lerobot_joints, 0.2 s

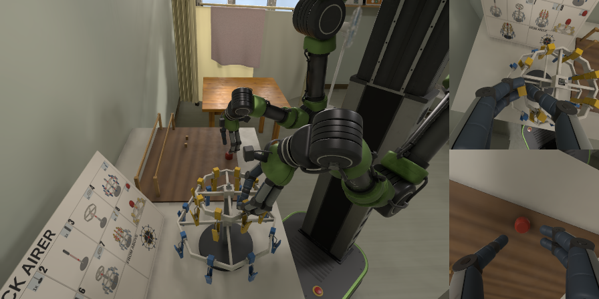R joints 19 -19 134 -40 -104 -111, 301 -365 73, 3 1 -100, 20 98 2, 51, tips 0 -35 145, 12 34 147, -12 34 147. L joints -12 25 112 51 -113 92, 590 16 260, 44 -23 -87, -50 -87 -2, 3, tips 0 10 145, 12 -8 147, -12 -12 146. Torso joints 610. Base. Camera 869 262 662, -53 -61 -58, -77 64 3
{"right_j1.pos": 18.8, "right_j2.pos": -18.7, "right_j3.pos": 134.2, "right_j4.pos": -39.9, "right_j5.pos": -104.2, "right_j6.pos": -110.7, "right_grip.pos": 41, "right_thumb_x.pos": 0.0, "right_thumb_y.pos": -34.9, "right_thumb_z.pos": 145.5, "right_index_x.pos": 11.5, "right_index_y.pos": 33.6, "right_index_z.pos": 146.8, "right_middle_x.pos": -11.5, "right_middle_y.pos": 33.8, "right_middle_z.pos": 146.7, "left_j1.pos": -11.6, "left_j2.pos": 25.4, "left_j3.pos": 112.0, "left_j4.pos": 51.1, "left_j5.pos": -112.9, "left_j6.pos": 91.6, "left_grip.pos": 2, "left_thumb_x.pos": 0.0, "left_thumb_y.pos": 10.5, "left_thumb_z.pos": 144.6, "left_index_x.pos": 11.5, "left_index_y.pos": -7.9, "left_index_z.pos": 146.5, "left_middle_x.pos": -11.5, "left_middle_y.pos": -11.6, "left_middle_z.pos": 146.0, "t1.pos": 610.1, "forward.pos": 0.0, "left.pos": 0.0, "turn_left.pos": 0.0}

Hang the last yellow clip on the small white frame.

{"right_j1.pos": 18.3, "right_j2.pos": -18.7, "right_j3.pos": 134.2, "right_j4.pos": -41.2, "right_j5.pos": -104.5, "right_j6.pos": -111.9, "right_grip.pos": 41, "right_thumb_x.pos": 0.0, "right_thumb_y.pos": -35.0, "right_thumb_z.pos": 145.4, "right_index_x.pos": 11.5, "right_index_y.pos": 33.7, "right_index_z.pos": 146.7, "right_middle_x.pos": -11.5, "right_middle_y.pos": 33.8, "right_middle_z.pos": 146.7, "left_j1.pos": -11.6, "left_j2.pos": 25.4, "left_j3.pos": 112.0, "left_j4.pos": 51.1, "left_j5.pos": -112.9, "left_j6.pos": 91.5, "left_grip.pos": 0, "left_thumb_x.pos": 0.0, "left_thumb_y.pos": 5.2, "left_thumb_z.pos": 142.6, "left_index_x.pos": 11.5, "left_index_y.pos": -6.7, "left_index_z.pos": 146.0, "left_middle_x.pos": -11.5, "left_middle_y.pos": -1.7, "left_middle_z.pos": 141.9, "t1.pos": 610.1, "forward.pos": 0.0, "left.pos": 0.0, "turn_left.pos": 0.0}
